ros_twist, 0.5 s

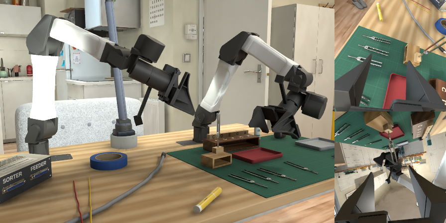R 327 93 952, 14 89 -44, -98 17 3, 75. L 421 293 905, 21 -80 -57, -96 -28 3, 75. Camera 1157 -343 1083, -90 41 -14, 41 91 -1

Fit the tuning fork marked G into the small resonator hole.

finished: true
